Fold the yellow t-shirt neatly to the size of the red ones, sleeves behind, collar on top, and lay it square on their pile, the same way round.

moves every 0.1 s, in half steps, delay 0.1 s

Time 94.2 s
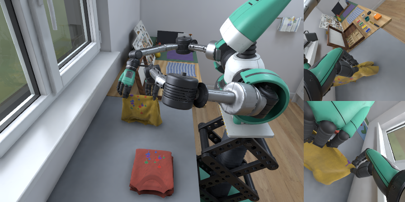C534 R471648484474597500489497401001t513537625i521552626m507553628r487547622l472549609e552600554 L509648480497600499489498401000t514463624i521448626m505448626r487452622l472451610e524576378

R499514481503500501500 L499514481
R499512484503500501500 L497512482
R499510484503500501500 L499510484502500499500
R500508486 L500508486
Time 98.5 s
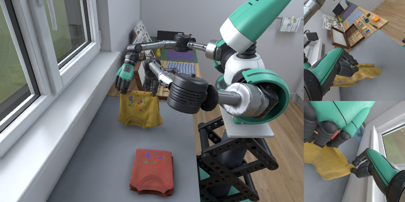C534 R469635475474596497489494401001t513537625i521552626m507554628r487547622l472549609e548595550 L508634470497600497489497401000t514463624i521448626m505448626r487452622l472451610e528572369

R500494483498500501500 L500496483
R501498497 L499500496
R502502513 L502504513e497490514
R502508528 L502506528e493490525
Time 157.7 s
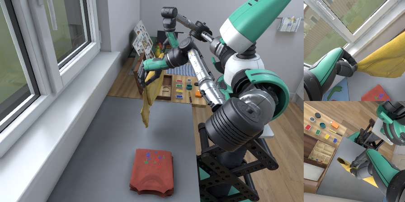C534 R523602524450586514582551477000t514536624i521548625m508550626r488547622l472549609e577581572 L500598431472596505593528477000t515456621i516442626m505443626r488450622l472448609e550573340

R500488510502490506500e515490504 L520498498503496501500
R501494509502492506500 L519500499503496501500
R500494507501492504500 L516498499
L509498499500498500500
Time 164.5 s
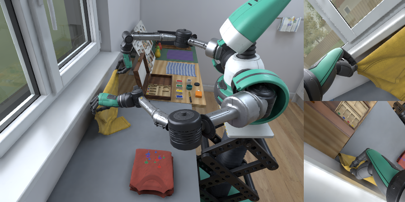C534 R453635537428569509568573491000t514536624i521548625m508550626r488547622l472549609e549589552 L441643442441580507580560490000t515455621i516442626m505443626r488450622l472448609e528598363

L497502499501500502500
R500498500
hold
hold
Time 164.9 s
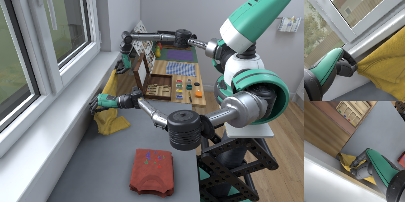C534 R453635537427568509568573492000t514536624i521548625m508550626r488547622l472549609e549589551 L441643442440580508579560491000t515455621i516442626m505443626r488450622l472448609e528598363

hold
hold
hold
hold
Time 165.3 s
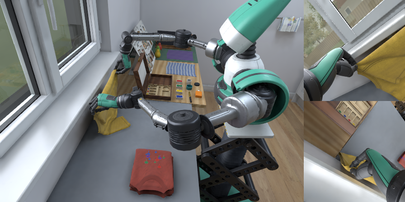C534 R452635537427568509568573492000t514536624i521548625m508550626r488547622l472549609e549589551 L441643442440580508579560490000t515455621i516442626m505443626r488450622l472448609e528598363

hold
hold
hold
hold
hold
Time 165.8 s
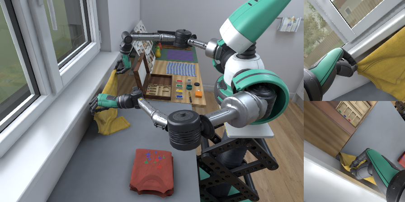C534 R452635537427568509568573492000t514536624i521548625m508550626r488547622l472549609e549589551 L441643442440580508579560490000t515455621i516442626m505443626r488450622l472448609e528598363

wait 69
R512496499501500497500 L509486499499500498500
R520492498 L519474499498500497500
R529488497499500496500e513488515 L527464496498500494500
R535486495500502493500 L531462496498500494500
R539484497499502491500 L535456495500502493500
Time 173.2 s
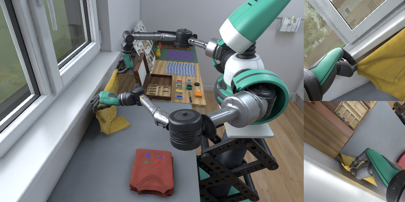C534 R458633537430571509570571491000t514536624i521548625m508550626r488547622l472549609e552587554 L446637442443582507581557490000t515455621i516442626m505443626r488450622l472448609e529595360

R543484495499502491500 L540456494499502491500
R547480494499500491500 L543452495499500491500e512466479
R550478492499500491500 L548450496498500490500
R554474494499502491500 L553448495498502490500
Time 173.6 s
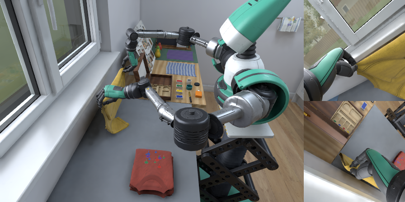C534 R467630535434575509574566490000t514536624i521548625m508550626r488547622l472549609e556586558 L455628441448585507585552489000t515456621i516442626m505443626r488450622l472448609e532589356

R559470493499502491500 L556446493498502490500
R564464490500500490500 L563444493498500487500
R568462489499500488500e529484521 L566444493498500487500
R568458489499500491500e532482522 L568446492498500487500e519466482
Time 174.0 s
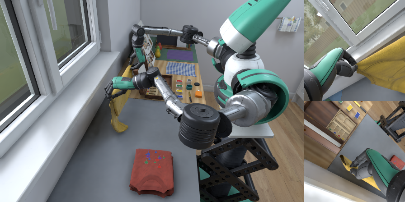C534 R479625534439578509578562490000t514536624i521548625m508550626r488547622l472549609e562584563 L466618440455589506588546488000t515456621i516442626m505443626r488450622l472448609e536584351

R568460492497500492500 L568450492498500487500e519464485
R565466492498500494500 L566456493496498488500
R560472492500500493500 L561464494498498490500
R555476491 L556468493499500491500
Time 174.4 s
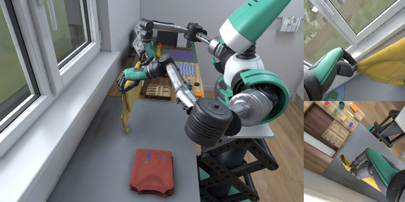C534 R492617532442581508580558489000t514536624i521548625m508550626r488547622l472549609e568582567 L479609438462592505591538488000t515456621i516442626m505443626r488450622l472448609e539578349

R550480492499500496500 L551472494499500491500
R546482493 L549478493499500491500
R543486495499500496500 L544480494498500494500
R538490495 L540484494498500494500
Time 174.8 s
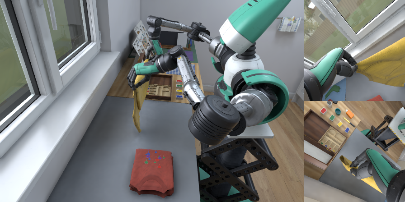C534 R504613530445583508582556489000t514536624i521548625m508550626r488547622l472549609e573582570 L491603437467594504594533487000t515456621i516442626m505443626r488450622l472448609e541575347

R534490496e518492509 L534488496498498494500
R528492495499500498500 L529492497499498496500
R522494497 L525494497501500497500
R514500500 L515498497
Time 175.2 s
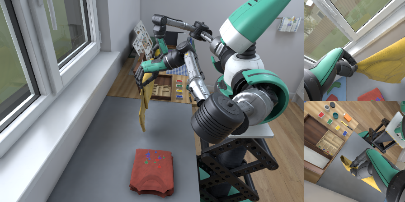C534 R509612529445583507583555489000t514536624i521548625m508550626r488547622l472549609e577581571 L497602436470595503595530488000t515456621i516442626m505443626r488450622l472448609e542574346

L503498498499500498500
R500500500
hold
hold
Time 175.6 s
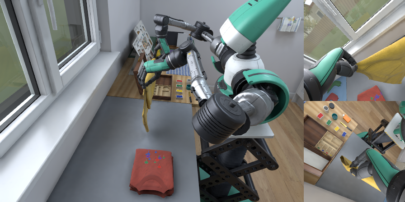C534 R510612529446584507583555489000t514536624i521548625m508550626r488547622l472549609e577581572 L498602436471596503595529488000t515456621i516442626m505443626r488450622l472448609e542574346

L503498501
hold
hold
hold
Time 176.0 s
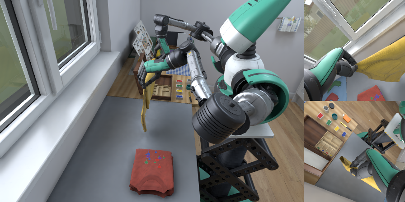C534 R510612529446584507583555489000t514536624i521548625m508550626r488547622l472549609e577581572 L498601436471596503595529488000t515456621i516442626m505443626r488450622l472448609e542574346

hold
hold
hold
hold
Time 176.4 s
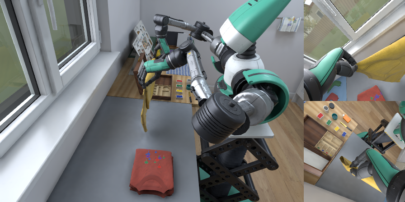C534 R510612529446584507583555489000t514536624i521548625m508550626r488547622l472549609e577581572 L498602436471596503595529488000t515456621i516442626m505443626r488450622l472448609e542574346

hold
hold
hold
hold
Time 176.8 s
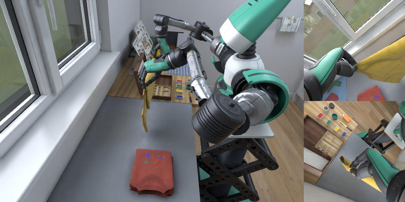C534 R510612529446584507583555489000t514536624i521548625m508550626r488547622l472549609e577581572 L498602436471596503595529488000t515456621i516442626m505443626r488450622l472448609e542574346

hold
hold
hold
R484506501 L484508501501500502500
R468514503 L468516503502500503500
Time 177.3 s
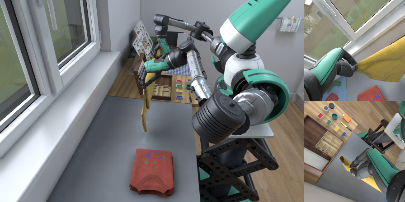C534 R510612529446584507583555489000t514536624i521548625m508550626r488547622l472549609e576582571 L498602436471596503595529488000t515456621i516442626m505443626r488450622l472448609e542574346

R453524503500498500500 L453524503502500506500e494512502
R447526505 L449528504502500506500e494510502
R446530506501498502500 L447532505503500508500
R443534505 L446534506503500508500
